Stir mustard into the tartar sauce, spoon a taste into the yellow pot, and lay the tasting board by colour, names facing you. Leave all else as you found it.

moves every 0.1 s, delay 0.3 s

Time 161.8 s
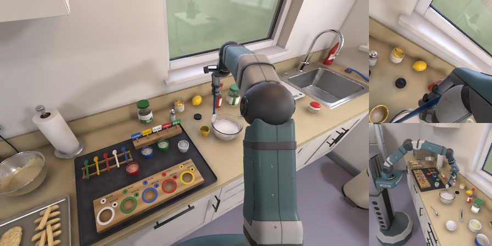C545 R541622426503598482497518598000t514536624i526551626m507544624e544555318 E498544

R529519453530519509500
R521529454530516509500
R514536456529513509500
R509539463526510508500
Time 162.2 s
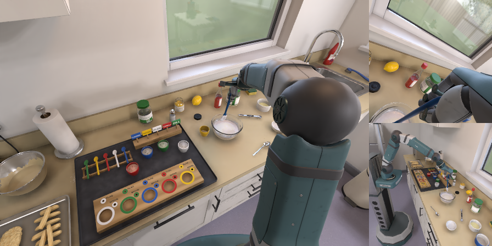C545 R557622413493598516524486596000t514536624i526551626m507544624e548540296 E498544

R505540471521507507500
R502537483512504504500
R501534492505502502500
R501529498
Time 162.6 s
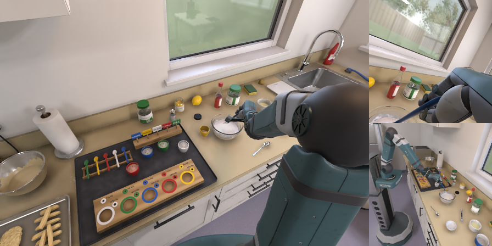C545 R564634397488582556545454576000t514536624i526551626m507544624e549538289 E498544

R500526499501500500500
R500521500
R500518500500500500500
R500514501
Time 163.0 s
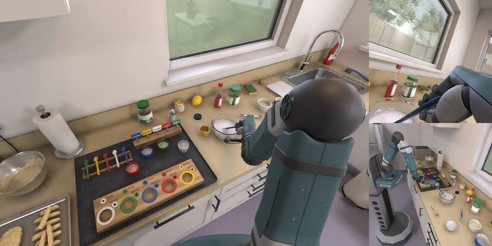C545 R564647393487574566550448569000t514536624i526551626m507544624e553544302 E498544

R500510500
R500505500
hold
hold
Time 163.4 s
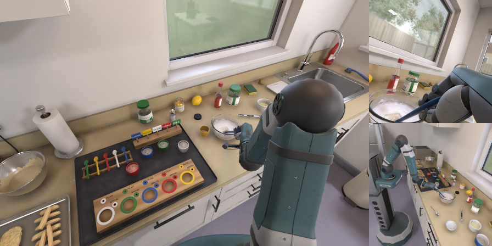C545 R564655393487574566550448569000t514536624i526551626m507544624e554549310 E498544

hold
hold
hold
hold
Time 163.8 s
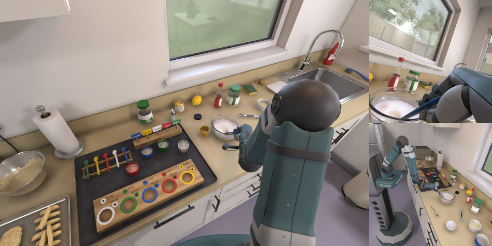C545 R564656393487574566550448569000t514536624i526551626m507544624e554550311 E498544

hold
hold
hold
hold
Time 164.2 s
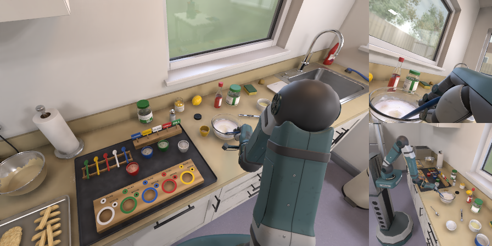C545 R564656393487574566550448569000t514536624i526551626m507544624e554550311 E498544

hold
hold
hold
hold
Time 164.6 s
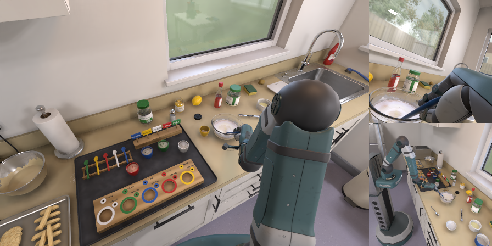C545 R564656393487574566550448569000t514536624i526551626m507544624e554550311 E498544

hold
hold
hold
hold
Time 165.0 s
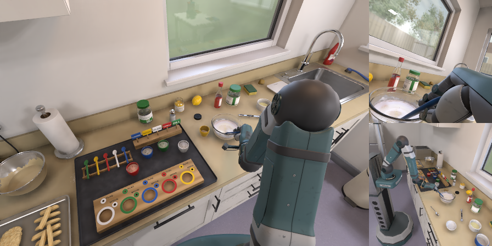C545 R564656393487574566550448569000t514536624i526551626m507544624e554550311 E498544

hold
hold
hold
hold
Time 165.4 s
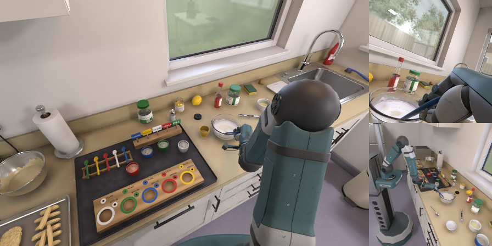C545 R564656393487574566550448569000t514536624i526551626m507544624e554550311 E498544

hold
Rt503511497i497495499m499497499
Rt500502500i500499500m500499500
Rt500498500i500501500m500502500
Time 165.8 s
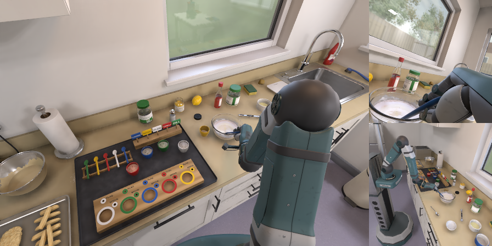C545 R564656393487574566550448569000t514536624i526551626m507544624e554550311 E498544

Rt500496500i500503501m501504500
Rt500493500i499509500m502511500
Rt500486500i497520498m501523501
Rt501490500i497517496m500523500
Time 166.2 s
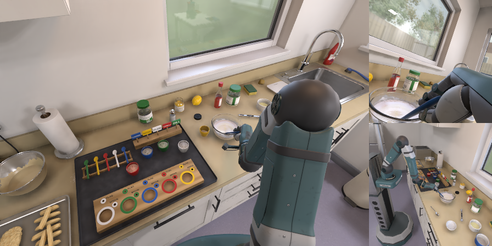C545 R564656393487574566550448569000t514535624i527553626m507545624e554550311 E498544

Rt501496500i496516495m497523500
Rm497516500
Rm497510500
Ri501496502m500497501
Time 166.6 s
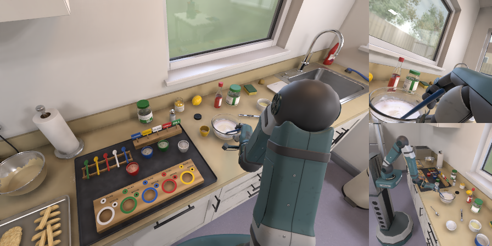C545 R564656393487574566550448569028t514524624i524570625m508563624e554550311 E498544

Ri502493503m501492501
Ri502492503m501492501
hold
hold
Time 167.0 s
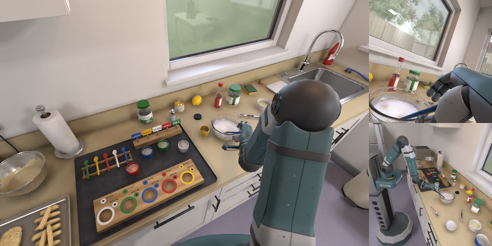C545 R564656393487574566550448569038t515524624i522577622m505578624e554550311 E498544

hold
R500499499
R500497497
R501492493
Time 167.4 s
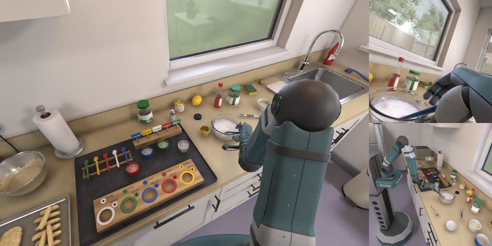C545 R564656393487574566550448569031t515524624i524569625m506570625e554550311 E498544

R502485487500501500500
R503477481499502500500
R503468478497502501500
R502461479494501501500
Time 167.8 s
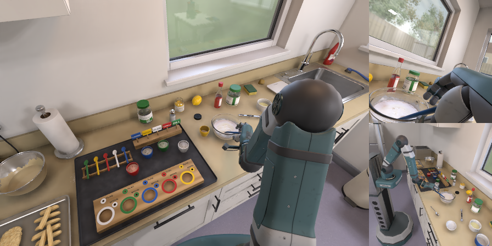C545 R564655391487574566550448569030t515524624i524569625m506570625e554548309 E498544

R498456484489500500500
R491457489485497499500
R477462495484492497500
R463470498486487495500
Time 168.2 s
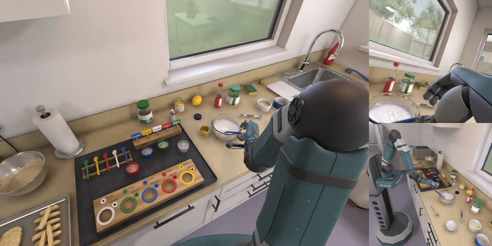C545 R565643383488576563552451570030t515524624i524569625m506570625e551539291 E498544

R452480500489484495500
R445489500491483495500
R441495500492482496500
R439499500493482496500
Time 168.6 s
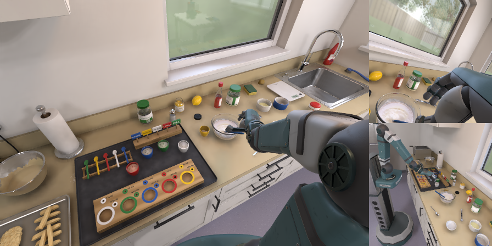C545 R557628380486588545543464583030t515524624i524569625m506570625e545533267 E498544

R438500500494482496500
R437501500494482496500
R436501500494481495500
R436501500495481495500
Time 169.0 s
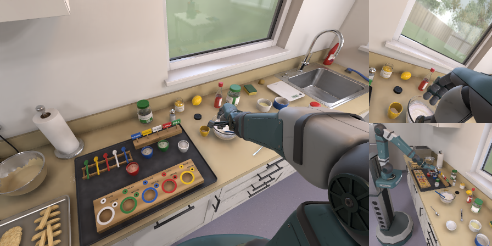C545 R535625379483594531519472594030t515524624i524569625m506570625e544533263 E498544

R436501499495482495500
R436501499495483495500
R436501499495483495500
R436502499495483494500
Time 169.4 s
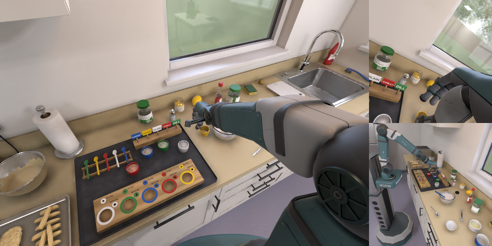C545 R511625378484597519492479598030t515524624i524569625m506570625e542533268 E498544

R436502498495482493500
R439502498495483493500
R448502499495485492500
R462502499496488493500
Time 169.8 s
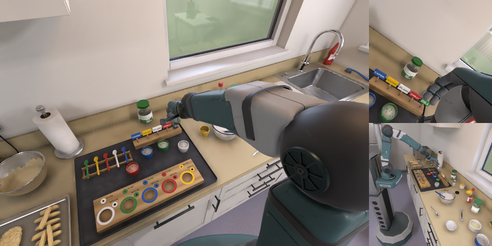C545 R487624378489599509467488594030t515524624i524569625m506570625e537535276 E498544

R479501499
hold
hold
R499501499500500500500
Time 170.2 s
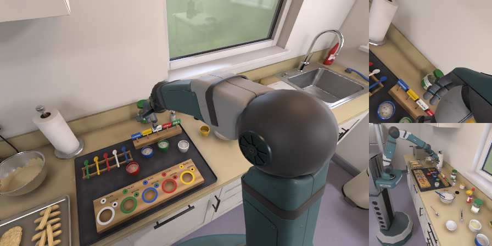C545 R467625377499600501447499585030t515524624i524569625m506570625e529538285 E498544

hold
R500500500
hold
hold
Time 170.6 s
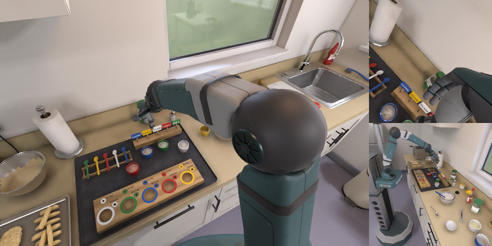C545 R465625377500600500446500584030t515524624i524569625m506570625e528538286 E498544

hold
hold
Rt500498501i500503501m500498499
Rt500489502i498514502m499487492
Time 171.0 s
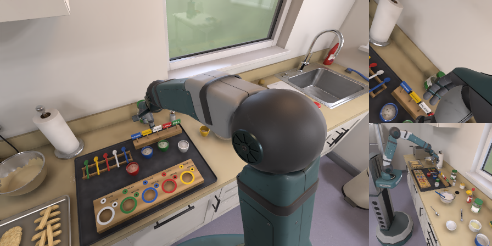C545 R465625377500600500446500584030t515524624i524569625m506570625e528538286 E498544

Rt500477501i495525501m499476473
Rt500470499i495530498m500477460
Rt500474497i494523496m501488465
Ri495513497m501496478
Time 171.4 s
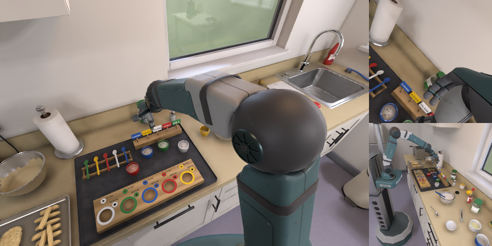C545 R465625377500600500446500584034t515521625i524573627m506566623e528538286 E498544

hold
Rm500499494
Rm500501496
hold
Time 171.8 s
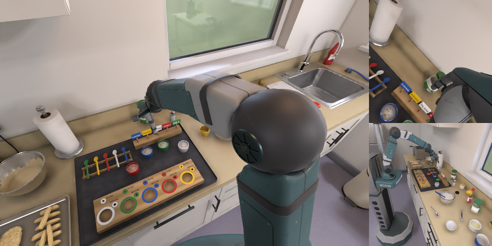C545 R465625377500600500446500584069t515490624i517604624m506544581e528538286 E498544

hold
hold
hold
hold
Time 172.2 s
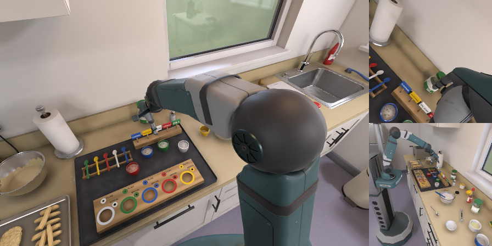C545 R465625377500600500446500584072t515488623i515606624m506544575e528538286 E498544

hold
hold
B500500499
B500500493
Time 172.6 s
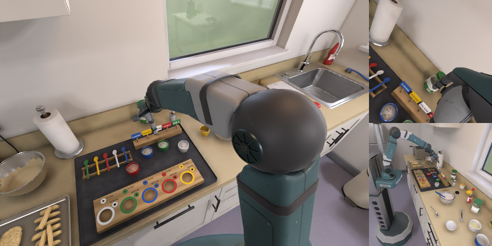C545 R465625377500600500446500584072t515488623i515606624m506544574e528538286 E498544

B500500483
B500500470
R501500501 B500500459
B500500449
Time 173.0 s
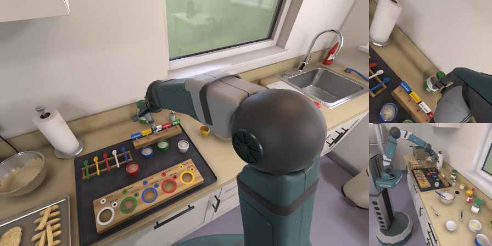C545 R465625377500600500446500584072t515488623i515606624m506544574e528538286 E498544

R501500500 B500500441
R501500500 B500500433
B500500427
B500500421
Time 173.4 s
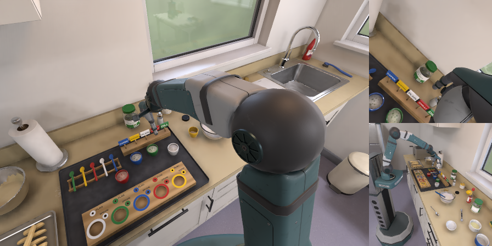C545 R466625377500600500446500584072t515488623i515606624m506544574e528538286 E498544

B500500418
R501500500 B500500416
B500500416
B500500417
